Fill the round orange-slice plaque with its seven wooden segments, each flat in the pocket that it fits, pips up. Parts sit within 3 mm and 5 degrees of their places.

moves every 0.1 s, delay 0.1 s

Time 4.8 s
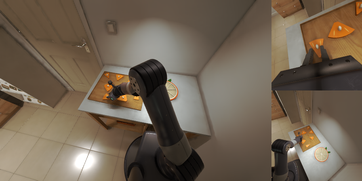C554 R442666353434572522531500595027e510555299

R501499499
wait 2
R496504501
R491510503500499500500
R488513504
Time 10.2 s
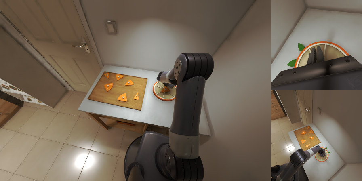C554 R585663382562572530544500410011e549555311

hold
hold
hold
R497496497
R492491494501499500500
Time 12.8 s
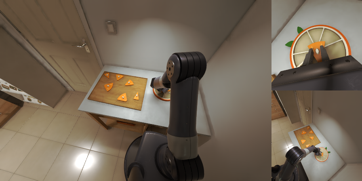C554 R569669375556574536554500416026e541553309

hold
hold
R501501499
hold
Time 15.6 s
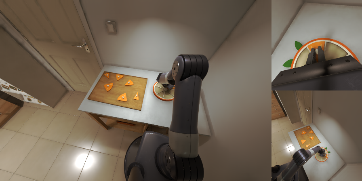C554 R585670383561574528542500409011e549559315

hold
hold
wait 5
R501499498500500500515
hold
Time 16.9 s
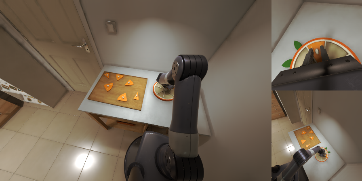C554 R585670383561574528542500409026e549559315

R488479499500498500500
R469479499500494499500
R453482499499491498507
R443486498498489498500
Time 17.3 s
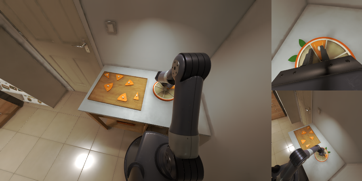C554 R578663383560574531547500412026e546554311

R439489499497488498500
R439491499497488498500
R437493499498488498500
R437494498498488498500
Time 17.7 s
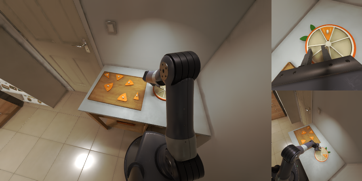C554 R556659382557573538560495420033e533551306

R437495499498488498500
R437496499499488499500
R438497499500489499500
R436496499500489499500
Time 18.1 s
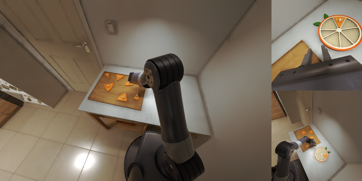C554 R524656382551572547574491434033e521552302

R436497499500490500500
R438498499501491500500
R437499499501491500500
R437500499502491501500
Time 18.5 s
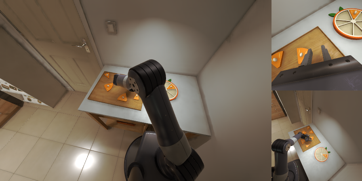C554 R496655381544572554583490446033e508556299

R438500499502492502500
R437501498502492502500
R437502499502493502500
R436503499502493503500
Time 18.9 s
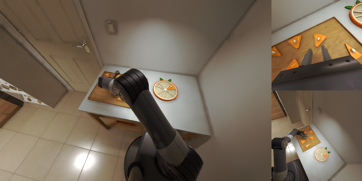C554 R471655381537571560589492455033e496564297

R438505499503494504500
R443506499503494504500
R456508499502496503500
R472510499501497502500
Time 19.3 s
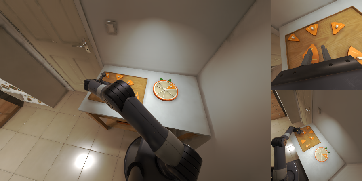C554 R441658380527570566593498464033e485577296

R485508500
R495503500501499501500
hold
hold
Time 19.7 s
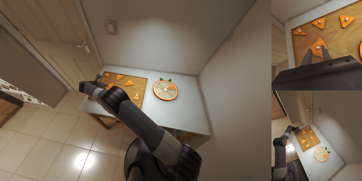C554 R433661380524570567594500467033e481584295

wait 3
R501499500
hold
R501499500
hold
hold
R503508504
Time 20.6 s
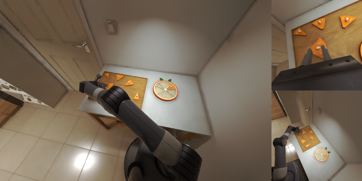C554 R433661380524570568594500467033e481583295

R505517509499500500500
R506521512
R505519512
R504515509
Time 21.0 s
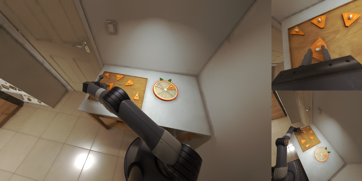C554 R434668384524570567594499467033e480588298

R503510505
R502504502
hold
hold
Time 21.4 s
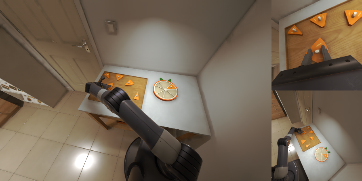C554 R435672387524570567594500467033e480592300

R501500499500500500467
hold
hold
hold
hold
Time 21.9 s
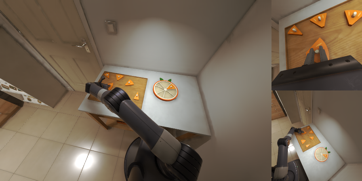C554 R435672387524570567594500467020e480592300

hold
R501491500
R504482500501498500500
R517473502502492497500
R533471503503485494500
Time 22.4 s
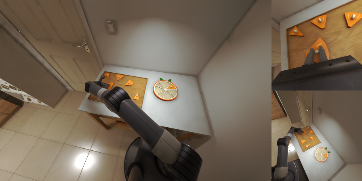C554 R436668387523570568595500468019e482589300

R546473504502480493500
R554479504501476492500
R557485504500476494500
R558489502499476496500
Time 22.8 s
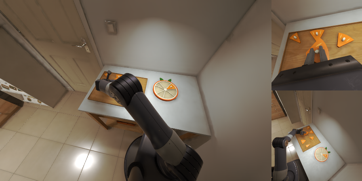C554 R453658389509565575599491496019e495566298

R558492501497478499500
R557495501495480500500
R559495502495480501500
R556497500496481502500
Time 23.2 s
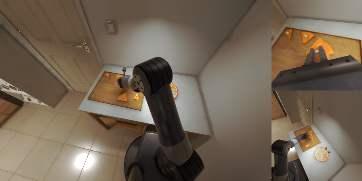C554 R475654390489567573596488526019e516552299

R546498499498485503500
R536498500500489503500
R532498500501490503500
R537498501501489504500
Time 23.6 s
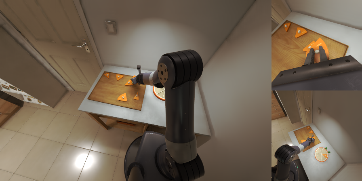C554 R499653391468569564585492551019e533547301

R548498501501487505500
R555499502500484506500
R557500502500482506500
R557501501500481504500
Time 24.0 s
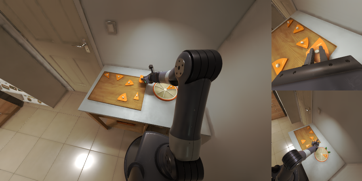C554 R516653392453566559576496565019e548549305

R557502499500480503500
R559504499500478501500
R558507499500476499500
R556510498499475497500
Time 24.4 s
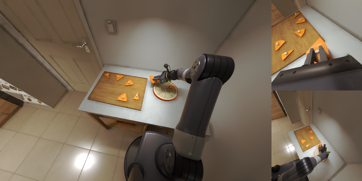C554 R544654392433564538549499587019e567558311

R551513497499477495500
R541515498499481495500
R526515498499487497500
R512512499499494499500
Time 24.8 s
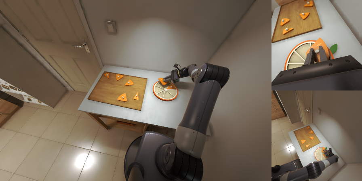C554 R567660392428568513517499599019e580574318

R504505499
hold
hold
hold
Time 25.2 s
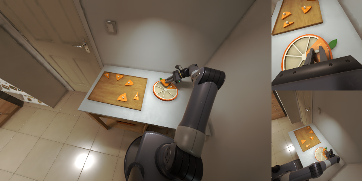C554 R570663392428569509512500599019e582579320

hold
hold
R498499499
hold
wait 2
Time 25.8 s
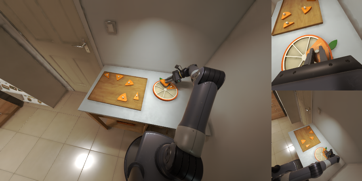C554 R569663392428569509512500599019e582579320

R500506498500499500500
R500511497
R500511497
R500507498
R500506499
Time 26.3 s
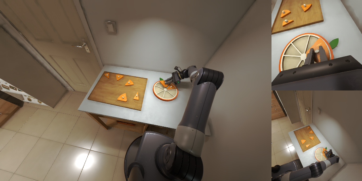C554 R569667391428569508511500599019e583581321

R500506499
R500505499
R500504499
hold
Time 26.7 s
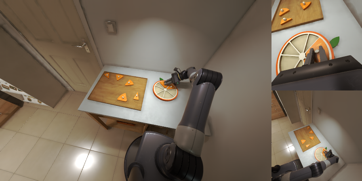C554 R569670391428569508511500599019e583583322

hold
R500500499500500500514
hold
hold
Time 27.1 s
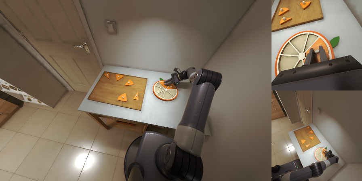C554 R569670391428569508511499599024e583583322

hold
R500499499
R500492499
R497483498
R486476492500501500500
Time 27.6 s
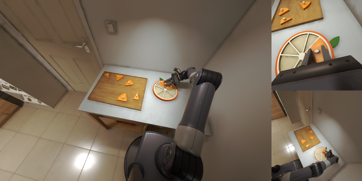C554 R569669391428569508511500599033e583582321

R473475485500503500500
R461477479500504501500
R453482474500504501500
R450487473500504500500
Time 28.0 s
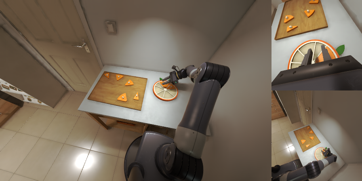C554 R559659385428569511515500599033e576568316

R448490472499503499500
R449494471499502499500
R448496470500502498500
R449499471501501497500
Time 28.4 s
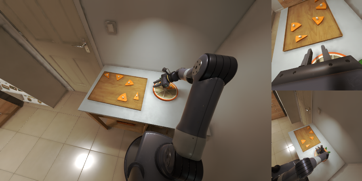C554 R536655374429570514520500598033e564554308

R451502472501500497500
R455506474500499497500
R462508477499498497500
R474510484499498498500
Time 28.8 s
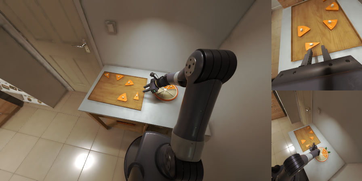C554 R515657362433573515520498598033e552547302

R486511490499499499500
R495508496
R499502498499500500500
R500499499
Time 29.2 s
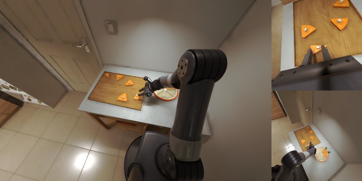C554 R507661357435574513519499598033e547547303

hold
R500500500
R496508500
R491516501
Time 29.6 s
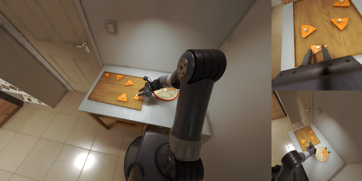C554 R507661357435575512519500598033e547547303

R489520502
R490519502
R492516501
R495510501
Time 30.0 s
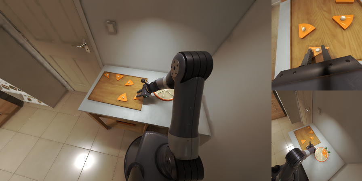C554 R503668358435575512519500598033e544552309

R497505500
hold
hold
R501500499500500500467
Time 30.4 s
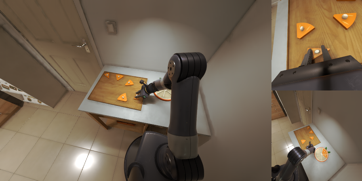C554 R501672359435575513519500598033e543554311

hold
hold
R500500498
hold
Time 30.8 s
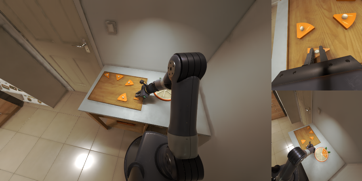C554 R501672359435575513519500598020e543554311

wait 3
R501491499501501500500
R503482501501503500500
R511477507502513499500
R520477513502524499500
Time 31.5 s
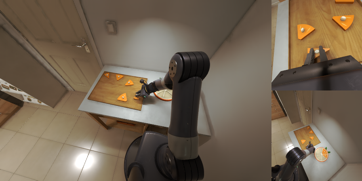C554 R501669359435574515521499598019e543552308

R527481516501531498500
R531486518500534497500
R535490519500536497500
R536492519500537497500
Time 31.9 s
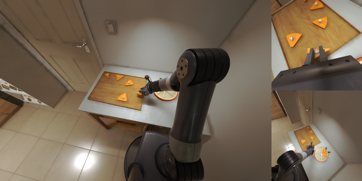C554 R512661366449576541560497580019e545544298

R537494518499537497500
R536496517498536498500
R530497514499530499500
R526497512499526499500
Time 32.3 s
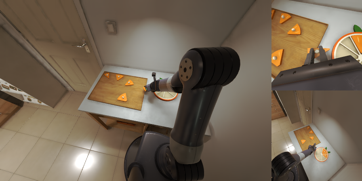C554 R527658374479578559592496538019e544541294

R525498511500525500500
R529499513502529500500
R532499514504532500500
R535500515505535500500
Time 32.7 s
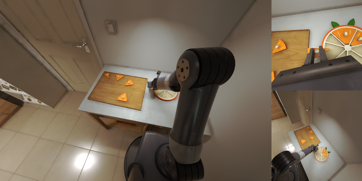C554 R537658379501578562600496504019e542542296

R535502514505536500500
R532505511503533501500
R528507509502530501500
R520509506501522501500
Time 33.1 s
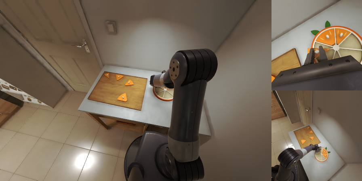C554 R552659385532575558588498453019e540547303

R512510503501514500500
R506506501500507500500
hold
hold
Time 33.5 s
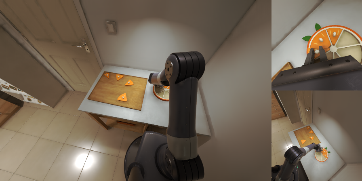C554 R560663388547575547571500429019e540553308

hold
hold
R501499499
R502499499
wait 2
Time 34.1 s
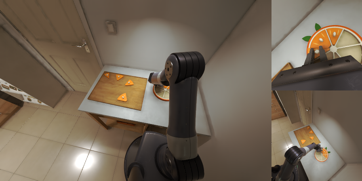C554 R560663388547575547571500429019e540553308

hold
R500505499501500500500
R499511499502500500500
R500511499
R500507499
